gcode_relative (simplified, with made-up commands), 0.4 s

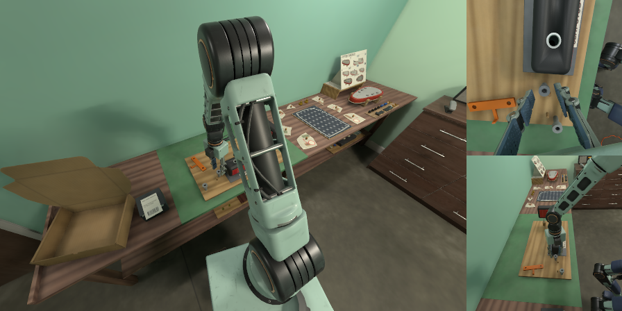R 479 56 80, 0 0 -100, -83 -56 0, 44. Base. Camera -3 114 698, 65 -18 -74, -27 -96 0

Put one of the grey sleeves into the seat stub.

G91 G1 X-0.1 Y0.4 Z-8.3
